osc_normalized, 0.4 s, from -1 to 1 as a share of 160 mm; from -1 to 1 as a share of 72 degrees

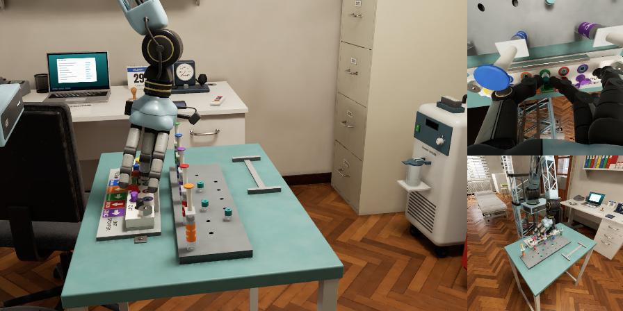R 477 -202 69, -20 -3 -98, -27 -96 9, 9, tips 0 -16 175, 30 109 169, 0 16 177, -30 109 169. Camera 395 -1228 466, 25 91 -34, 96 -27 -1

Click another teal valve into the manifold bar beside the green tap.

[-0.001, 0.007, -0.073, 0.000, 0.000, 0.000, 1.00, 0.000, 0.128, -0.081, 0.000, -0.053, 0.030, 0.000, -0.186, -0.141, 0.000, -0.054, 0.026]
